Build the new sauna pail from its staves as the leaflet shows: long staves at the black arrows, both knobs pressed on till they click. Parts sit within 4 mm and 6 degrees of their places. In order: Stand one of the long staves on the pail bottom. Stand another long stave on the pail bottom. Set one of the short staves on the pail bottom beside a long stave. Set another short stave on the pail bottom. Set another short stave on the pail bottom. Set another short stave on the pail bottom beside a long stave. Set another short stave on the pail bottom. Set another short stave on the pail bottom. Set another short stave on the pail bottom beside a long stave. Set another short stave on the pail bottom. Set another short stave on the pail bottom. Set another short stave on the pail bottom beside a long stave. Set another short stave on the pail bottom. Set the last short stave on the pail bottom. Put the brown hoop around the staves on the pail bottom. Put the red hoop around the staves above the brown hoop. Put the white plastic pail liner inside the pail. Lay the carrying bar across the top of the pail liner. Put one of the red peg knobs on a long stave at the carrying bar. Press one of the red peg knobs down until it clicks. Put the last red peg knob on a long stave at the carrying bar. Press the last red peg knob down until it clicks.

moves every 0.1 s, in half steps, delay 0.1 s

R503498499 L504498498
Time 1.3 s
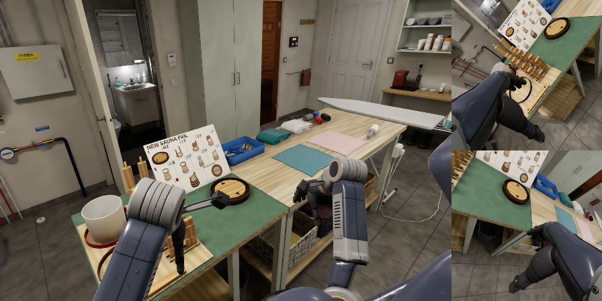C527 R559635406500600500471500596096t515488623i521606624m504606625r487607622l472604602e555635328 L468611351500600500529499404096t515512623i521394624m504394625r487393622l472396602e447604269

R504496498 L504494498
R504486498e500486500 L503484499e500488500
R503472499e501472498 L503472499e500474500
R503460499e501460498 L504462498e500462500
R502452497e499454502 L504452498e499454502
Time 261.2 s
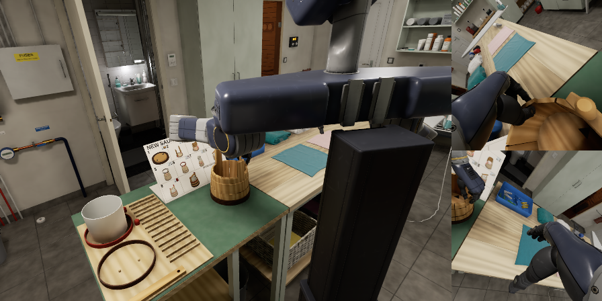C527 R591605508500600500456500590096t515488623i521606624m504606625r487607622l472604602e661592449 L518656521501600501410501456001t516466624i516444626m507455563r490457556l478459551e461577446

Ri498500500m500485500r500492501l500499501
Ri496500500m500453485r500462496l502480507
Ri495500500m501444465r502437471l505448499
Rm502457453r502446450l507437471
Ri498500500m502481463r502472451l505457452
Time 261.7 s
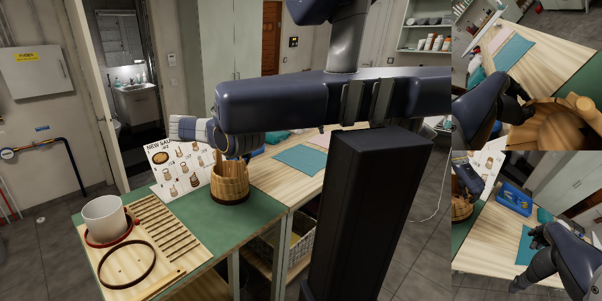C527 R591605508500600500456500590081t515488623i517606624m504562611r487568617l474582609e661592449 L518656521501600501410501456001t516466624i516444626m507455563r490457556l478459551e461577446

Rm501495482r501495472l502486460
Rm501499494l500500484
Rr500501497l501500498
Rr500500498l501500498 L499502497
L498508499503502499500
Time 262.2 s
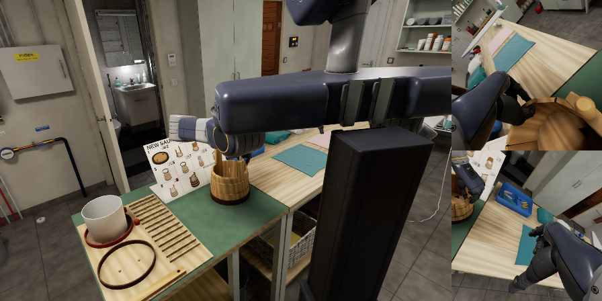C527 R591605508500600500456500590072t515488623i516605624m506544575r490540567l478538563e661592449 L518656521501600501410501456001t516466624i516444626m507455563r490457556l478459551e461577446

R501500498l500501497 L498510499
L497508498
R490492496499500502500t500508501i500492501 L499506497t501495499i501505499
R477478492498502503500t500512501i500489501 Lt499500500i500501500
R475476491498502503500t500513501i500488501 Lt500502500i500499500
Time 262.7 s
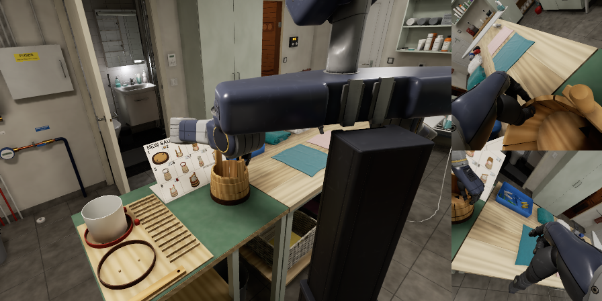C527 R591604508500600500456500590070t515489623i516603624m507544574r490540566l479539560e661592449 L517658521502600502410502456002t516466624i516444626m507455563r490457556l478459551e461579446

R484488495t500506501i500494501 Lt500503500i500497500e503526492
Rt500519501i500480501m500500498r500500498l500500498 Lt500503500i499496500e504544486
R501498498t500505500i500495500m499500500r501500500l501500500 Lt500507500i499490500m500500502r500501502l500501501e507544485
Rt501519499i501482499m500500498r500500498l500500499 Lt500505500m500503504r500503503l500502505e510542488
Rt500494499i500508499m500500501r500500501l500500501 Li499494499m500501507r500502506e513544487
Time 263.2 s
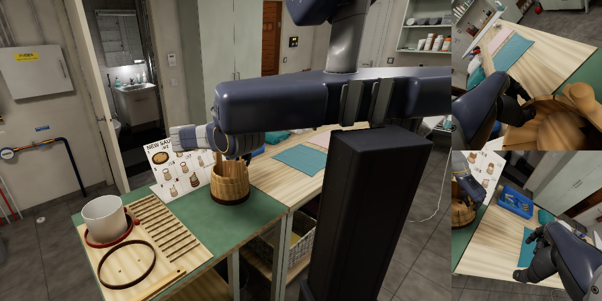C527 R587601507498600498457501590037t515510625i516581626m506544573r490540565l479539559e659590452 L517659521502600502410502457009t515471625i516439626m507455563r490457556l478459551e461587443

Lm500500504r500501504e516542489
Ri499511500 Lm500500503e520540491
Rr500500501 Lm500500502r500500502l501500502e523540491
Le526538493
R492496495501500503500 L501494498t500505500i500495500m500500502r500500502e526532493
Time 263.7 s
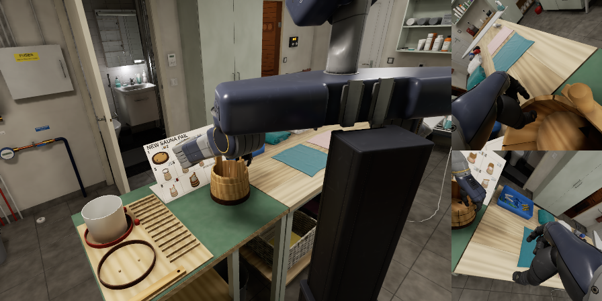C527 R587601507498600499457501590047t515505624i515589626m506544574r490540566l478539560e659590452 L517659521502600502410502456014t515474625i515432625m507457570r490460562l478461556e465598439

R458490488498502506500 L499480497t500513500i500487500m499500502r500500502l500500502e517518496
R424482482495504511500 L497462493500498500500t500521500i500479500m499500502r500500502
R409482480494506513500 L490440489498494499500m500499503r500500502l500500502
R405484478494506513500e447486547 L484428485497488498500
R405484478493504515500e444488543 L474432474495478497500
